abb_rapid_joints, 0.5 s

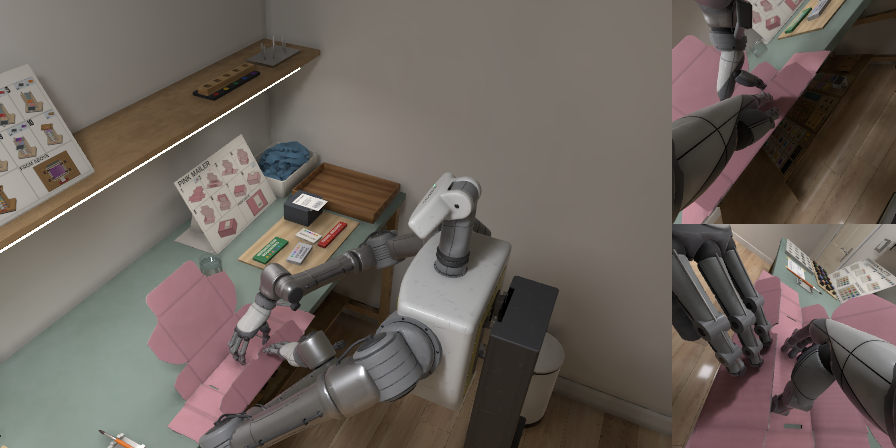R joints 40 33 -58 98 58 -54 -13, 592 -34 838, 2 0 -100, 30 96 1, 76, tips 11 5 134, 25 98 135, 6 96 135, -11 97 132. L joints 45 34 -94 125 4 -79 86, 429 -6 852, 0 1 -100, -91 42 1, 39, tips 30 -104 101, 29 -155 105, 6 -165 111, -19 -158 103. Torso joints 814. Base. Camera -159 971 2171, 36 -73 -58, -89 -46 2
T_ROB_R: MoveAbsJ [40.1,32.9,-57.7,98.4,57.7,-54.0,-12.7], vmax, fine, tool0;
T_ROB_R: g_MoveTo 75.7;
T_ROB_R: Set_thumb [11.1,5.1,134.1];
T_ROB_R: Set_index [25.0,98.2,135.4];
T_ROB_R: Set_middle [6.3,95.8,135.0];
T_ROB_R: Set_ring [-11.3,96.8,131.5];
T_ROB_L: MoveAbsJ [45.4,33.7,-93.7,124.6,3.7,-79.4,85.6], vmax, fine, tool0;
T_ROB_L: g_MoveTo 39.1;
T_ROB_L: Set_thumb [30.4,-104.5,100.8];
T_ROB_L: Set_index [28.7,-155.0,104.9];
T_ROB_L: Set_middle [6.5,-164.6,110.7];
T_ROB_L: Set_ring [-19.2,-158.0,102.8];
Set_torso [814.1];
Set_base [0.0,0.0,0.0];

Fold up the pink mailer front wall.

T_ROB_R: MoveAbsJ [39.7,32.7,-57.8,97.8,58.1,-53.6,-13.1], vmax, fine, tool0;
T_ROB_R: g_MoveTo 59.1;
T_ROB_R: Set_thumb [11.2,12.4,134.0];
T_ROB_R: Set_index [24.8,93.1,135.1];
T_ROB_R: Set_middle [6.2,94.1,134.7];
T_ROB_R: Set_ring [-11.3,96.1,131.5];
T_ROB_L: MoveAbsJ [40.2,34.9,-98.5,133.3,-8.7,-87.4,87.7], vmax, fine, tool0;
T_ROB_L: g_MoveTo 40.4;
T_ROB_L: Set_thumb [30.0,-104.5,100.8];
T_ROB_L: Set_middle [2.7,-168.2,106.7];
T_ROB_L: Set_ring [-19.4,-156.8,105.5];
Set_torso [812.3];
